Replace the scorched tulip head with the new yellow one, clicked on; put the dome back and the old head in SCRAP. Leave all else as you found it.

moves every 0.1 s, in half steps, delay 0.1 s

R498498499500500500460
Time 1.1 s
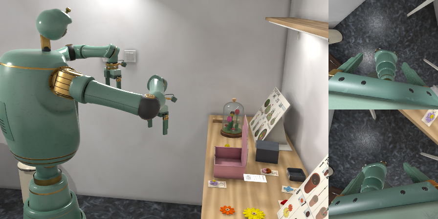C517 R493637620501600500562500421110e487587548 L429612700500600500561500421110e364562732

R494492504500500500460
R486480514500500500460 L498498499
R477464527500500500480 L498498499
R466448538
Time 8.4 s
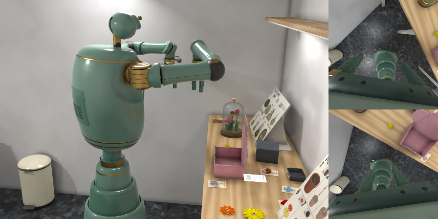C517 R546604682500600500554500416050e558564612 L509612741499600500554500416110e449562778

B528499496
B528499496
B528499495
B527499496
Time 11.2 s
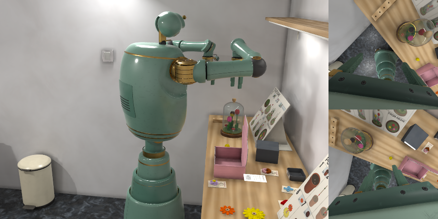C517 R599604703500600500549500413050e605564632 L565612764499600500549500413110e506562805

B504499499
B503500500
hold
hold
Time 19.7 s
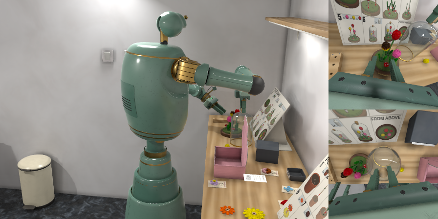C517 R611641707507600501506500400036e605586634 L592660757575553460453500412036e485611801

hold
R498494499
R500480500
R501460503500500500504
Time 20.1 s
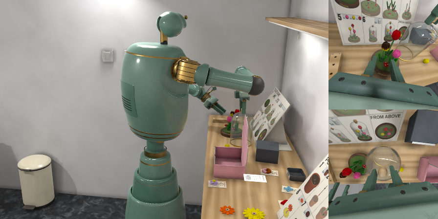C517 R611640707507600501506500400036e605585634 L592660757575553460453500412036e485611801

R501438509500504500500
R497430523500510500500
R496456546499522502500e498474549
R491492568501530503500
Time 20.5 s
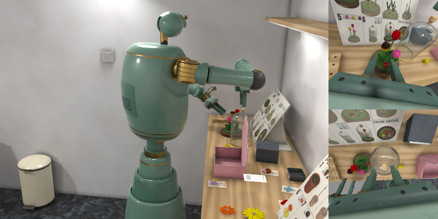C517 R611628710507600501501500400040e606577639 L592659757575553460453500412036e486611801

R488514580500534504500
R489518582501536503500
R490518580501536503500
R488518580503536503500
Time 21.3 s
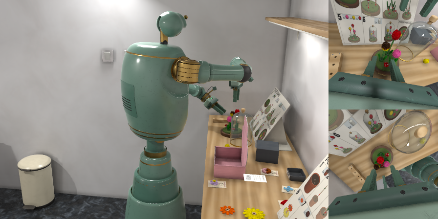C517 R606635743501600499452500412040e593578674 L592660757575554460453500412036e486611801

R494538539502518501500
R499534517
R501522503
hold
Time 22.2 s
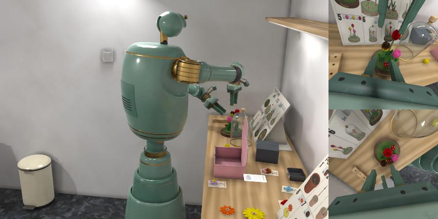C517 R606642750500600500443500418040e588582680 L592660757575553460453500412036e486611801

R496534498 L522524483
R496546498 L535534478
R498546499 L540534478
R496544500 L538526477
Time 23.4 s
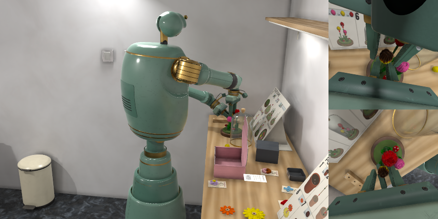C517 R605660750501600500443500418029e584591682 L606668749575554461453500411016e500617791

hold
hold
R500500500500500500494
hold
hold
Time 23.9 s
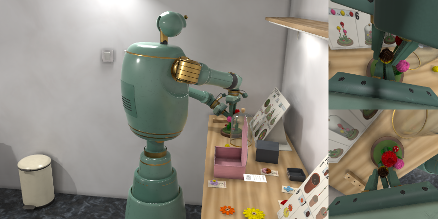C517 R605660750500600500442500418028e584591682 L606669749575554461453500411005e500617791

R500490500
R500480500
R500470500
R500468500
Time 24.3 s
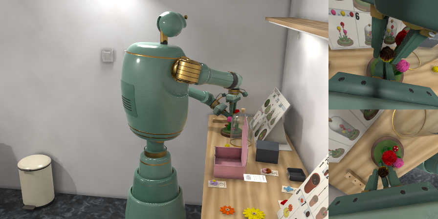C517 R605656750500600500442500418028e585589681 L606668749575554461453500411005e500617791

R498458499
R500448500
R500450500
R498464499
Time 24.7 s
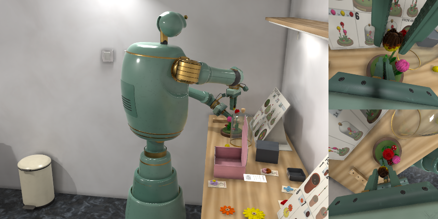C517 R605647750501600500442500418028e587585680 L606669749575554461453500412005e500617791

R498482499
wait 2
R498498499
hold
R500496496 L500498500498500499514
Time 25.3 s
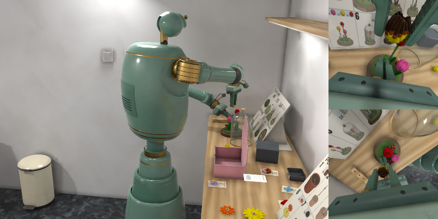C517 R605645750500600500443500418028e588584680 L606669749575554461453500412005e500617791

R501488483 L500498500498500499512
R503476467501498498500 L497498501500500500500
R507462444499496497500 L482496506
R508450425496496498500 L467492516
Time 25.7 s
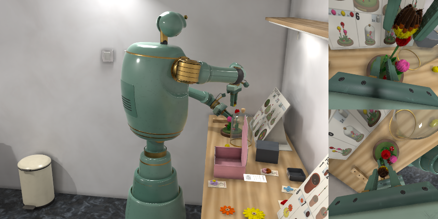C517 R606641746502600501443501418028e594582672 L606668749575554461453500412017e498616792

R508442414496496498500 L455480524
R509440408496496498500 L449468528
R512444405494496498500 L445456527
R516450402494496498500 L446448525500500500538
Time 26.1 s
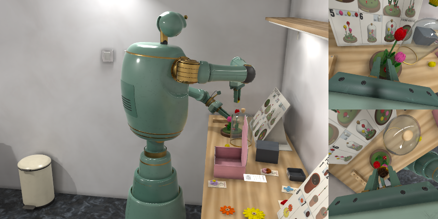C517 R608630728504600500446502416028e603574654 L596664755575554461454500411017e488613799

R518460401495496496500 L444450504502500505500
R524468397497496497500 L442460477504500511500
R527478396496496498500 L454488439505500513500
R530486395494496498500 L468514412508498517500
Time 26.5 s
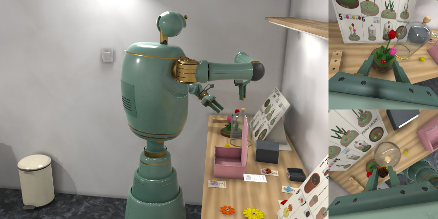C517 R612622707508600498448502414028e607569633 L585655754572558463454500411055e480611802

R534494395495496496500 L476526398509498519500
R536500396497496497500 L477526397508496521500
R536506396497496497500e484514406 L475528396508496521500
R535512398497496497500e479518413 L477526397509498519500
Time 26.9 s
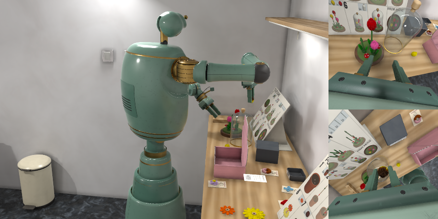C517 R619621686511599496451502413028e605570613 L579660733564570468456499410055e487622792

R534518399497496497500e473518415 L486522396510498522500
R534522399495496496500 L495518395510496522500
R534528401495496496500 L508512395510496522500
R533532403498496495500 L518506397510498522500
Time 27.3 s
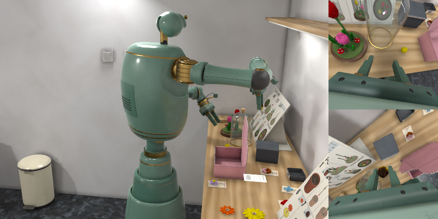C517 R627625664513599494454501411028e598573596 L577665711554580475459499409055e501630775

R533538403498496495500 L530500400510498522500
R534542406498496495500 L536496405510498522500
R532544409497496497500 L539500414509498519500
R532546409497496497500 L534508425508498517500
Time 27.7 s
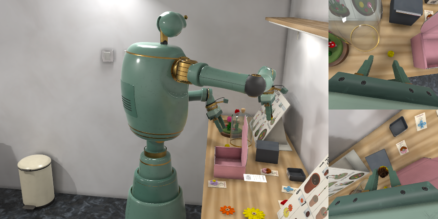C517 R633632647516598493456501410028e592575586 L583665693542589481460499408055e515629759

R536546411498496495500 L521520450506498511500
R541546413498496495500 L509528480
R546546418498496495500 L502522496
R550548424498496495500 L499510502
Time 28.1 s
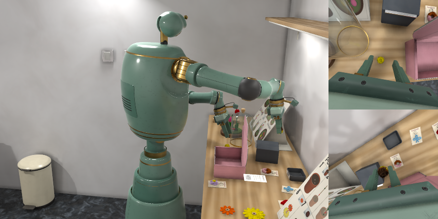C517 R642644626519598492459500409028e584577576 L588669682535593486461500408055e523626745

R554550425498496495500
R555554428499496493500
R549560441498496495500
R538566457498498495500
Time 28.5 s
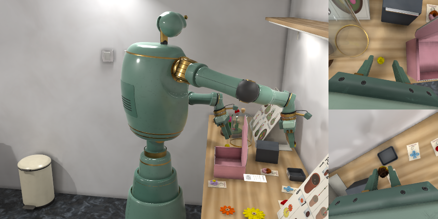C517 R653655610522597491462500407028e584580577 L588670682535593485461500408055e522627745

R520558478
R508542492
R500522500
hold
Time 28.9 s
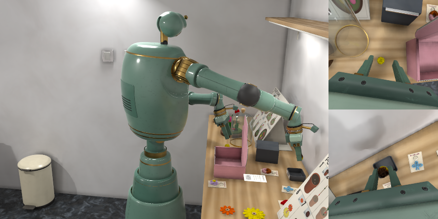C517 R657666605524597491463500407028e585583580 L588670682535593485461500408055e522627745

R498500504
hold
hold
hold
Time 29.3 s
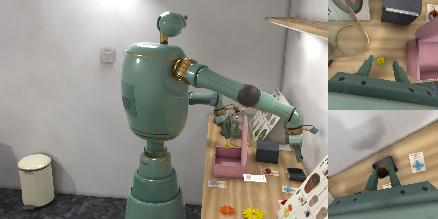C517 R657666606524597491463500407028e586584580 L588670682535593485461500408055e522627745

hold
hold
hold
R499500502
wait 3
R499512497 L499516502499500502496e500498504
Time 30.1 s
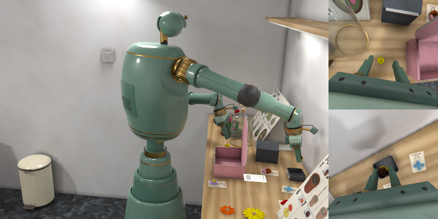C517 R657666606524597491463500407028e586584580 L588670682535593485461500408055e522627745

R500530496 L498534504e498502504
R501550494 L498546506
R501562494 L498548506
R499558497 L498544504
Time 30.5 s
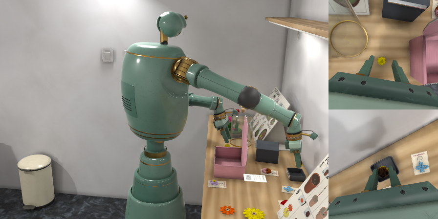C517 R657676605524597491463500407028e587588583 L588679683534593485461499408051e521628745

R498548499498498499500e512518523 L499540502
R500534500e508512517 L498536499
R500524500 L498532499
R498514499 L498518499
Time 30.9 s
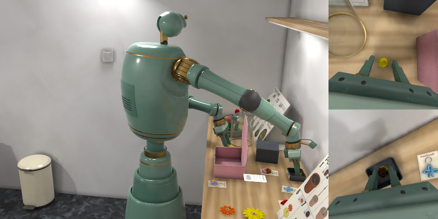C517 R657685605524597490463500407028e589592586 L588687683534593485461499408051e520629744

L500504500
hold
R500498500500500500515 L500498500500500500473
R500498500500500500511
hold
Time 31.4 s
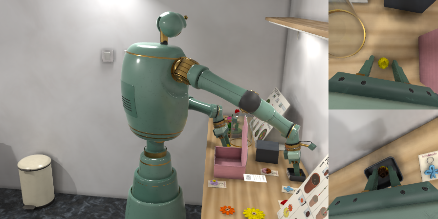C517 R657685605524597490463500407028e589592587 L588687683534593485461499408029e520629743

hold
hold
L497500501500500500494
hold
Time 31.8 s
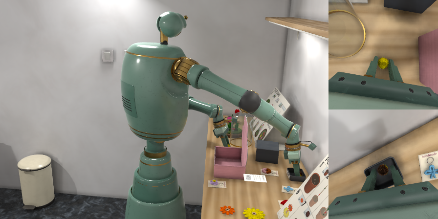C517 R657685605524597490463500407039e589592586 L588687683534593485461499408029e520629744

L500500500
hold
hold
hold
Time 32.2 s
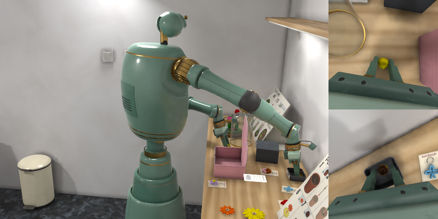C517 R657685605524597490463500407039e589592586 L588688683534593485461499408029e520629743

R499480502 L497478501
R499458502 L497454501
R497430501 L495426511500502500500
R495414507500500500505 L492410523500506500500
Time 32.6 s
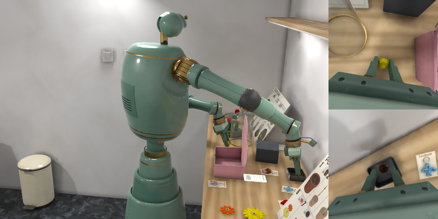C517 R657677605524597490464500407039e587588583 L588679684534593485461499408029e520629746

R486408522501496503500 L485410546500512500500e506480557
R477410543500494504500 L480420568502516501500
R468420560501490507500 L475432583502520501500
R460430572501488507500 L477440590502522501500
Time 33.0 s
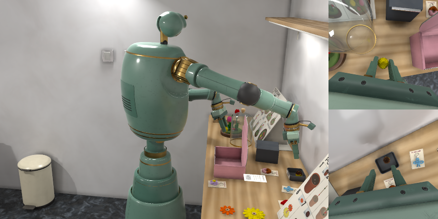C517 R653659613523597492468500405044e585580578 L584662696533593481451500413029e520625760

R457438580501486507500 L485444596500524500500
R457442580501488507500 L498448597500524500500
R458442582501488507500 L515454598499524502500
R458444584501488507500 L532458598502522501500
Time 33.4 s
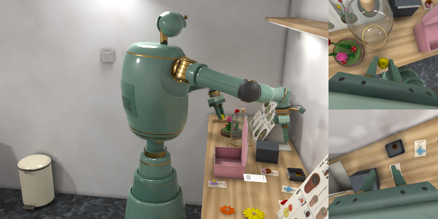C517 R644646629519598495476499403044e586578579 L583651716529592476437500422029e516618777

R459446587499488506500 L546464596502520501500
R459448587499488506500 L557470592500520500500
R460450587502490505500e531490539 L565474587500518500500
R460452589502490505500e534484547 L566478585501516498500
